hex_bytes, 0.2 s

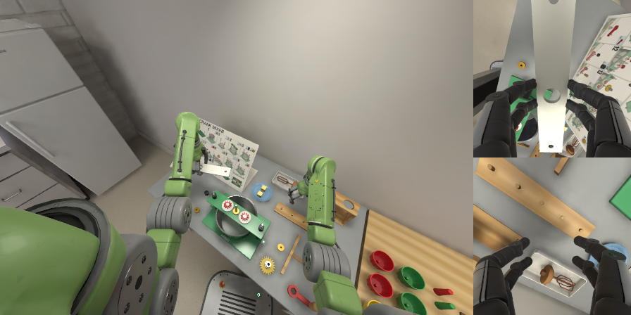R 314 716 357, 0 100 0, -100 0 0, 69, tips 18 -43 146, 18 43 147, -18 42 146, -18 -42 146. L -175 595 461, 0 100 0, 21 0 98, 44, tips 19 29 146, 18 -30 146, -18 -30 146, -18 30 146. Base. Camera 821, 0 75 66, 100 0 0

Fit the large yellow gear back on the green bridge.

8C985C80E8047F9364723800800800800800800800800800800800800800800800800800800C5A800800800800800800800800800800800800800800800
